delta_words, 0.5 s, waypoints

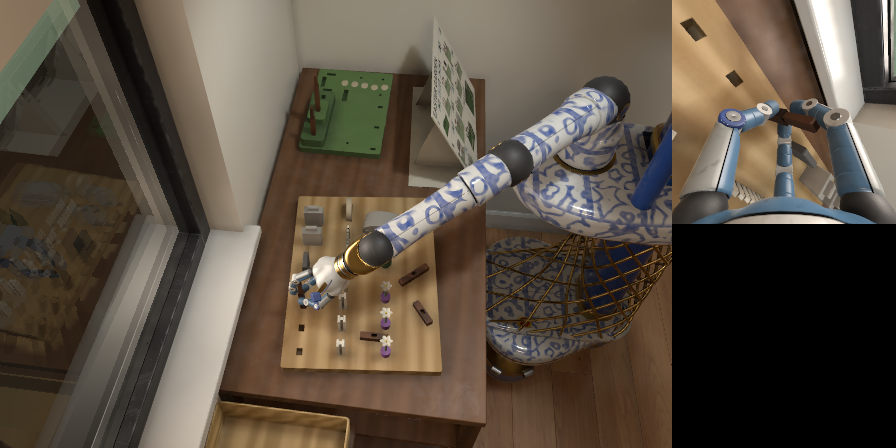R -124 1219 731, -68 73 3, -33 -34 88, 16, tips 0 -15 148, 14 8 147, -14 9 148. Base. Camera 1299, -3 79 61, 100 4 0

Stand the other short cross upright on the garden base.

R up 9 tipaway 0 close 16t500506496i498499500m507494495 B500500500
